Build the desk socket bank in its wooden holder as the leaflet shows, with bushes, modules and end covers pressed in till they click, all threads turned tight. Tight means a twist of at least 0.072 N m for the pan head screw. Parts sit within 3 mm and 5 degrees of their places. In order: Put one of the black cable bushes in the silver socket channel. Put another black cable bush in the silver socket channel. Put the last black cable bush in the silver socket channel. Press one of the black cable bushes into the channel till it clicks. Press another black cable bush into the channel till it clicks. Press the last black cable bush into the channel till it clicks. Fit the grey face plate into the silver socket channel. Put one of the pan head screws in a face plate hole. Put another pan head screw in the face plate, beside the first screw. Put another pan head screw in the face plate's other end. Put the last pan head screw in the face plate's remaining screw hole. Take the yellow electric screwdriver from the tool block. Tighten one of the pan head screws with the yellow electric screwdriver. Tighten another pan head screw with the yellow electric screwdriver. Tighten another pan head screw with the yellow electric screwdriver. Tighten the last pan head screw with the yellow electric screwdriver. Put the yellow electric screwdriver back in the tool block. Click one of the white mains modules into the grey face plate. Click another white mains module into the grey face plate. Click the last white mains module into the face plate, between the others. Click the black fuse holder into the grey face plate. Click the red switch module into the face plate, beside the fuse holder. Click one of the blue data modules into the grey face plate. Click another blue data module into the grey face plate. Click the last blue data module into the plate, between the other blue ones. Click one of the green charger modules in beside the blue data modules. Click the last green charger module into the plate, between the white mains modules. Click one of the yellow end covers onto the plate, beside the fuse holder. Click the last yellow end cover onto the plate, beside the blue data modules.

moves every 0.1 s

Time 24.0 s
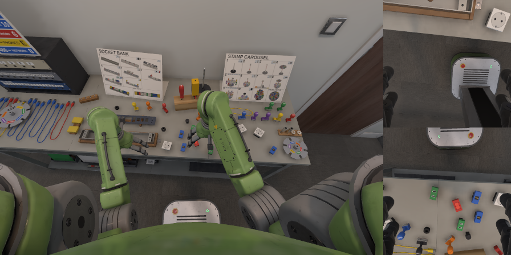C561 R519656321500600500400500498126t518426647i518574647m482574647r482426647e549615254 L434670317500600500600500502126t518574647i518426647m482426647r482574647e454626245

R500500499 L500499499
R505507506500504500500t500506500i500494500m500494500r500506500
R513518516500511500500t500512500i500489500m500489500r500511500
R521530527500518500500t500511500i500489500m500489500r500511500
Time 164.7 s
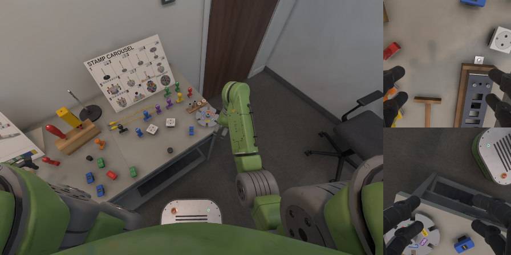C561 R541669343500600500448500415064t518460647i518540646m482540646r482460646e550624268 L350662283500600499563500422101t518558647i518441647m482441647r482559647e421614257

Re500502500 L525474559501496500500t500496500i500510500m500511500r500489500e504484521
L529473557501496499500t500495500i500510500m500511500r500489500
L531473555501497499500t500493500i500510500m500504500r500496500
L528473556501497500500t500492500i500504500m500504500r500496500
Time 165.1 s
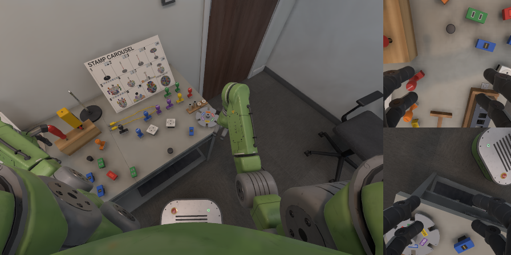C561 R541670343500600500448500415064t518460647i518540646m482540646r482460646e550625268 L361652308500600499567500426083t518551647i518453647m482454647r482547647e423608266

L518474560501496500500t500492500i500504500m500503500r500496500
L506476563501496499500t500494500i500514499m500516499r500484499
L495480564501496499500t500502500i500501500m500501500r500499500e477475544
L489482563501496500500t500499500i500498500m500498500r500502500e475475546
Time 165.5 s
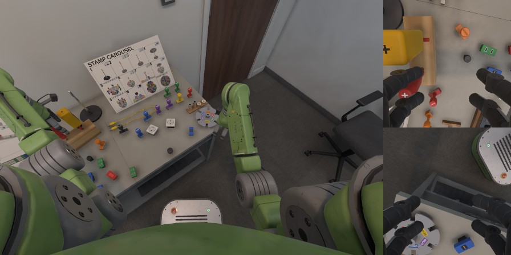C561 R541669343500600500448500415064t518460647i518540646m482540646r482460646e550625268 L365643334500600499571499430066t518544647i518463647m482463647r482537647e417596281

Re500498500 L489484553501497500500i500494500e479477540
L491486541502498501500i500495500
L495492522i500496500
Li500498500
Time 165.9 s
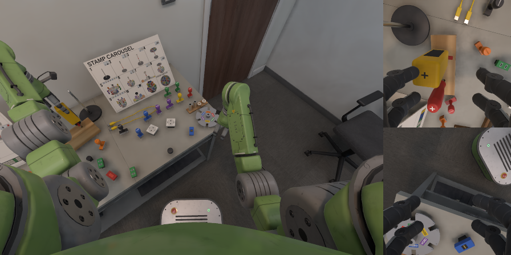C561 R542669342500600500448500415064t518460647i518540646m482540646r482460646e551624267 L362638351501600499573499432071t518543647i518457647m482457647r482542647e411587294

L500498498
Li500501500
L500499498500500500500
hold
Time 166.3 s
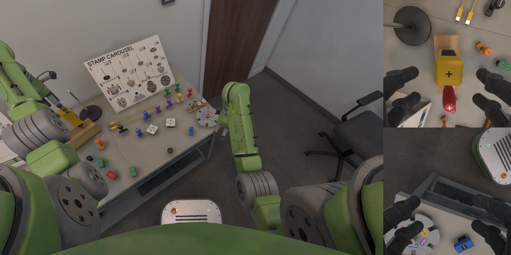C561 R541669342500600500448500415064t518460647i518540646m482540646r482460646e550624268 L361637352500600500573500432071t518543647i518457647m482457647r482543647e411588294

hold
hold
L503510502
L504522505
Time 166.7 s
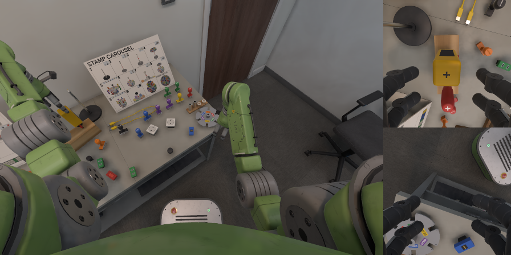C561 R541669342500600500448500415064t518460647i518540646m482540646r482460646e550624267 L361639352500600500573500432071t518543647i518457647m482457647r482543647e411588294

L504535504
L502540501500500501500
L501543499
L501540498500500501500
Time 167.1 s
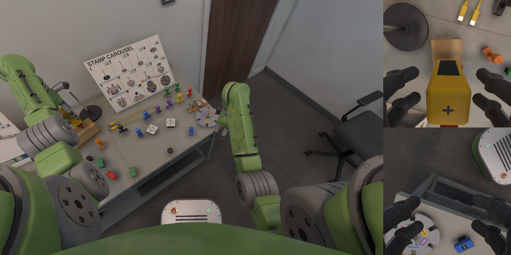C561 R541669342500600500448500415064t518460647i518540646m482540646r482460646e550624267 L362655353500600499573499432070t518543647i518457647m482457647r482543647e412596294

L501533498
L501525498
L501513499
hold
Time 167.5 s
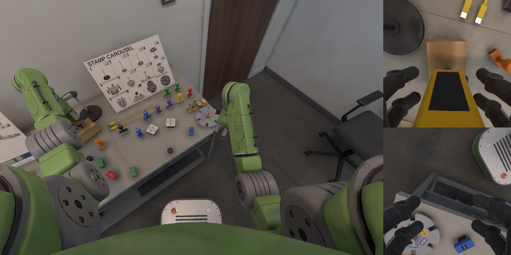C561 R541669342500600500448500415064t518460647i518540646m482540646r482460646e550624267 L362666353500600499573499432070t518543647i518457647m482457647r482543647e412601294

hold
hold
Lt500497500i500503500m500503500
L500498498t500495500i500505500m500505500
Lt500495500
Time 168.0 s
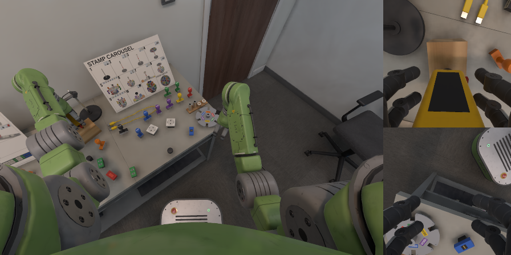C561 R541669342500600500448500415064t518460647i518540646m482540646r482460646e550624267 L362666353500600499573500432066t518541647i518459647m482459647r482543647e412601294

Lt500495500i500505500m500505500
Lt500495500i500505500m500505500
Lt500495500i500505500m500505500
Lt500495500i500505500m500505500
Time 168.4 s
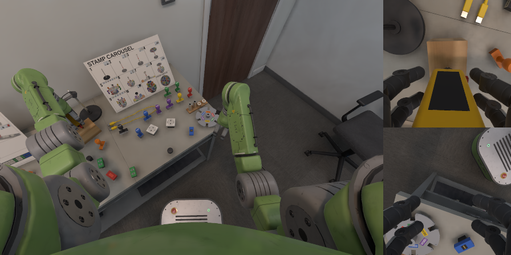C561 R541669342500600500448500415064t518460647i518540646m482540646r482460646e550624267 L362666353500600499573500432054t518534647i518465647m482465647r482543647e412601294

Lt500494500i500505500m500505500
Lt500494500i500506500m500505500
Lt500494500i500506500m500506500
Lt500497500i500506500m500506500
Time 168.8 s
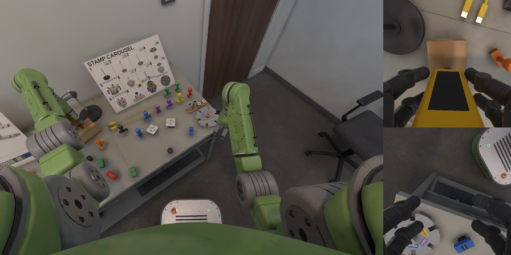C561 R541669342500600500448500415064t518460647i518540646m482540646r482460646e550624267 L362666353500600499573500432041t518528647i518471647m482471647r482543647e412601294

Lt500500499i500506500m500506500
Lt500491497i500511497m500510497r500489499
L501496499t500474490i500532486m500531486r500465491
L502480499t500461481i500548471m500547472r500448479
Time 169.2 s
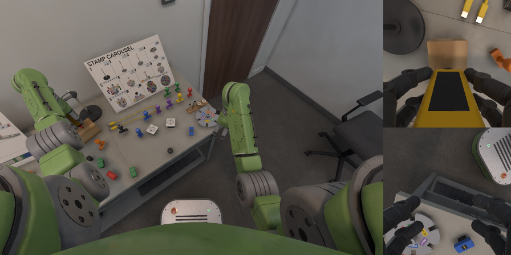C561 R541669342500600500448500415064t518460647i518540646m482540646r482460646e550624267 L362666353500600499573500432036t518527646i518475647m482476646r482530645e412601294

L502460499500501500500t500457476i500553464m500550466r500458480
L502444499500504500500t500459477m500550467r500460482
L501442498500509500500e497476504
L501453498500521500500t499461479
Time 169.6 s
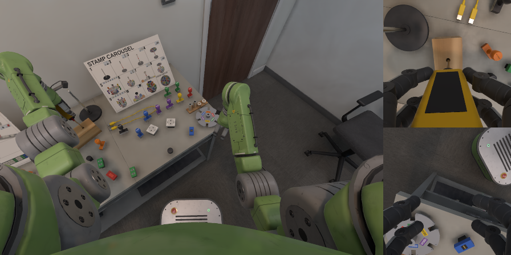C561 R542669342500600500448500415064t518460647i518540646m482540646r482460646e550624267 L362647353499600499569500428034t519525646i518475646m482478645r482528645e412594294

L501468498499533499500
L501478496499539499500
L500481493499540500500
L500487487499540500500
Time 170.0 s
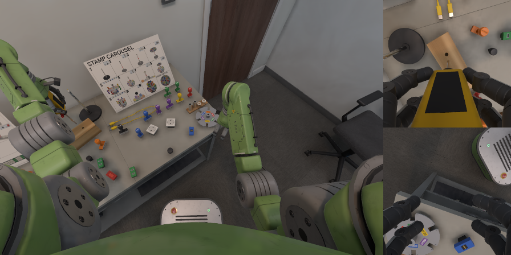C561 R541669342500600500448500415064t518460647i518540646m482540646r482460646e551624267 L362638351499600499524499403034t519525646i518475646m482478645r482528645e412591294

L501492483500540499500
L502499481500540499500
L501503482499539500500
L500505482499539500500e502510492
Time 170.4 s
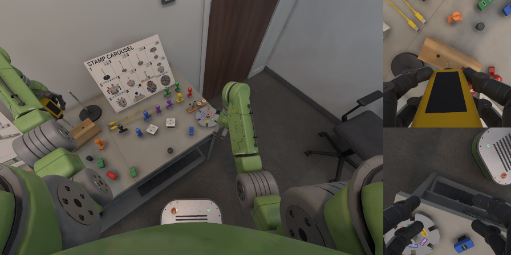C561 R541669342500600500448500415064t518460647i518540646m482540646r482460646e550624267 L362637345499600499468499405034t519525646i518475646m482478645r482528645e412595290

Re500500501 L501506482499540499500e503505489
L501505482499540499500e503505490
Re500502501 L501505481499540499500e503504489
L500505481500540499500e502506489
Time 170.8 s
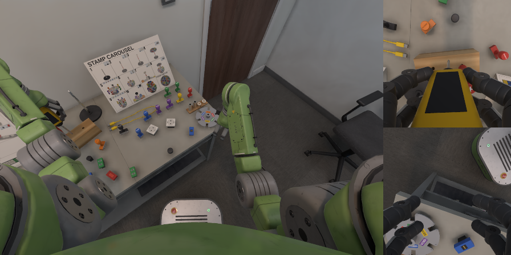C561 R542670342500600500448500415064t518460647i518540646m482540646r482460646e550625267 L361640337500600499421499438034t519525646i518475646m482478645r482528645e414599285

L501505481500540499500e503506489
Re500501501 L501506482500540499500e504505490
L501504484500537499500e502505491
L501503489499524500500e502504495
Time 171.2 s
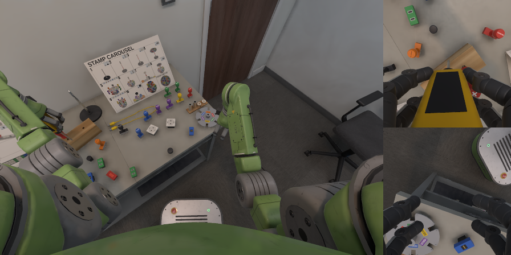C561 R541670342500600500448500415064t518460647i518540646m482540646r482460646e550625268 L361643331501600499401501490034t519525646i518475646m482478645r482528645e415601280

hold
hold
hold
L501497498500500500500
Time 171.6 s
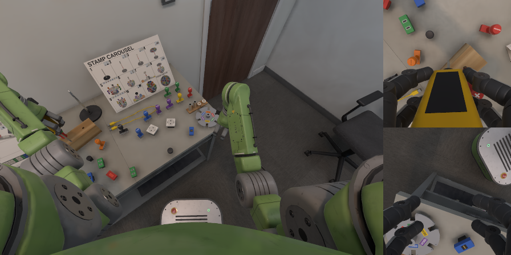C561 R541669342500600500448500415064t518460647i518540646m482540646r482460646e550625268 L361644330500600499400500498034t519525646i518475646m482478645r482528645e416602280

L501497498
B499502503
B498507512
B495514526
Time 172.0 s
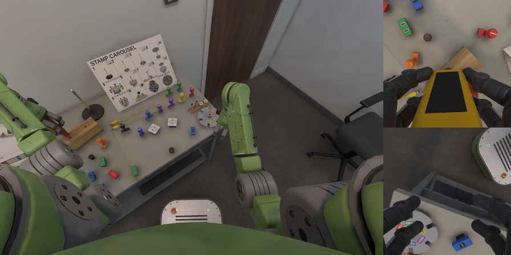C561 R541670342500600500448500415064t518460647i518540646m482540646r482460646e550625267 L360643329500600498400500498034t519525646i518475646m482478645r482528645e415602280

Li501552463m501548467r501460482 B492522540
B488529552
B486535563
Li501552464m501548468r501460483 B484539571
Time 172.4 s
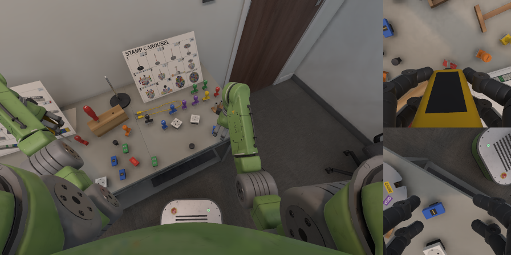C561 R541669342500600500448500415064t518460647i518540646m482540646r482460646e553625266 L361644329500600498400500498034t519525646i518476646m482478645r482528645e419602282

B483542576
B482543578
B482543578
B483541575
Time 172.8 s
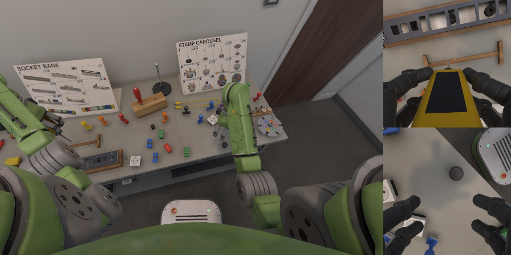C561 R542669342500600500448500415064t518460647i518540646m482540646r482460646e554625267 L361644329501600498400500498034t519525646i518476646m482478645r482528645e420602282

Li501552463m501548467r501460482 B484538570
Li501552463m501548467r501460482 B486534562
Li501552463m501548467r501460482 B489528551
Li501552463m501548467r501460482 B492522539
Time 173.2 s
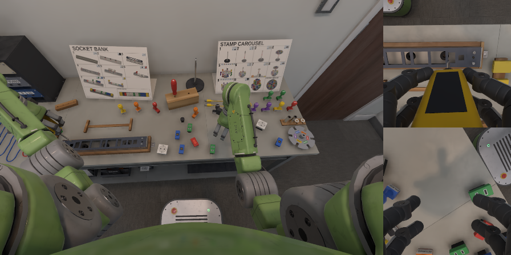C561 R543669343500600500448500415064t518460647i518540646m482540646r482460646e554625268 L362644330501600499400501498034t519525646i518476646m482478645r482528645e420602282

Li501552463m501548467r501460482 B495514526
Li501552463m501548467r501460483 B498507512
Li501552463m501548467r501460483
Li501552463m501548467r501460483
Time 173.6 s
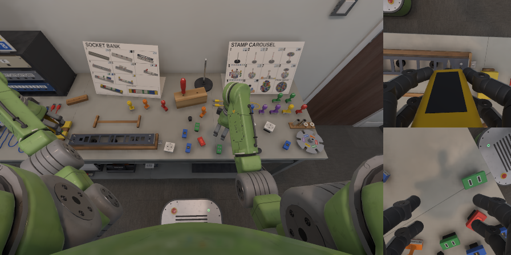C561 R542670343500600500448500415064t518460647i518540646m482540646r482460646e551625268 L362644330500600499400500498034t519525646i518476646m482478645r482528645e416602280

Li501552463m501548468r501460483
Li501552463m501548468r502460483
Li501552463m501548467r502460483
Li501552463m501548467r502460483
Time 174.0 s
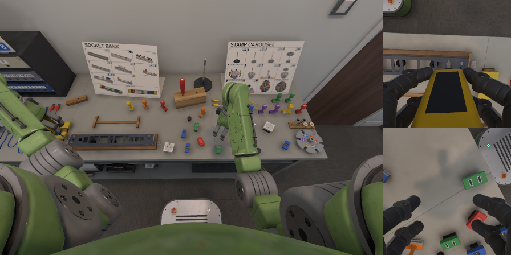C561 R541669342500600500448500415064t518460647i518540646m482540646r482460646e550625268 L361644329500600499400500498034t519525646i518476646m482478645r482528645e416602280

L501498499i501552463m501548467r502460483
Li501552463m501548467r502460483
Li501552463m501548467r502460483
Li501552463m501548467r502460483
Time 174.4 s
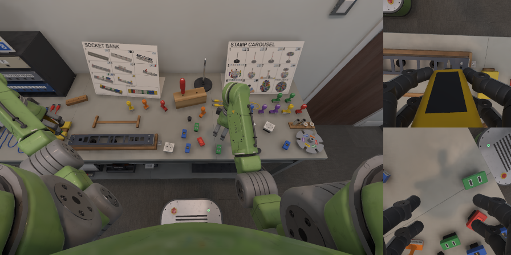C561 R541669342500600500448500415064t518460647i518540646m482540646r482460646e550625268 L361644330500600498400500498034t519525646i518476646m482478645r482528645e416602280

L498497503i501552463m501548467r502460483
L491496511i501552463m501548467r502460483
L484498520i501552463m501548467r502460483
L480501526501501500500i501552463m502548467r502461483
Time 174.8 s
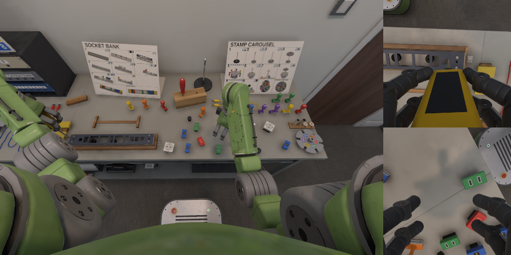C561 R541669342500600500448500415064t518460647i518540646m482540646r482460646e550625268 L356644336501600498400501498034t519525646i518476646m482478645r482528645e412599284

L481506525i501552463m502548467r502461483
L487511519i501552463m502548467r502461483
L493512510i501552463m502548467r502460483
Li502552463m502548467r502461483
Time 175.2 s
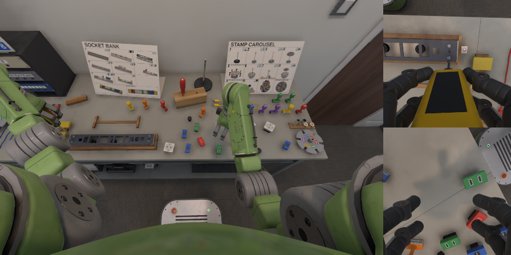C561 R542669342500600500448500415064t518460647i518540646m482540646r482460646e551625267 L351649342501600498400501499034t519525646i518476646m482478645r482528645e406597290

L501499500i502552462m502548467r502461483
L502497499i502552462m502548467r502461483
Li502552462m502548467r502461483
Li502552463m502548467r502461483
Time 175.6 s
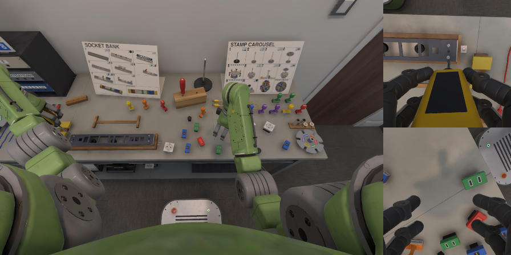C561 R542669342500600500448500415064t518460647i518540646m482540646r482460646e550625268 L351649343501600499400501499034t519525646i518476646m482478645r482528645e406598290

Li502552463m502548467r502461483
L501503498i502552462m502548467r502461483
L501509497501500499500i502552462m502548467r502461483
L501511497i502552462m502548467r502461483
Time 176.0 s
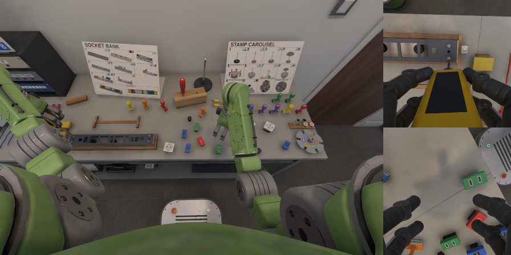C561 R542669342500600500448500415064t518460647i518540646m482540646r482460646e550625267 L351652342502600500400502499034t519525646i518476646m482478645r482528645e406599290

L501509498i502552462m502548467r502461483
L501504499i502552462m502548467r502461483
Li502552462m502548467r502461483
Li502552462m502548467r502461483
Li502552462m502548467r502461483
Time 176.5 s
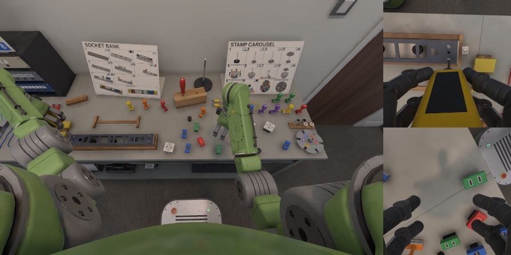C561 R542669342500600500448500415064t518460647i518540646m482540646r482460646e551625267 L351654342502600500400502499034t519525646i518476646m482478645r482528645e406600290

Li502552462m502548467r502461483
Li502552462m502548467r503461483
L502497498i502552462m502548467r503461483
Li502552462m502548467r503461483
Li502552462m502548467r503461483
Li502552462m502548467r503461483
Li502552462m502548467r503461483
Li502552462m502548467r503461483
L502499499i502552462m502548467r503461483
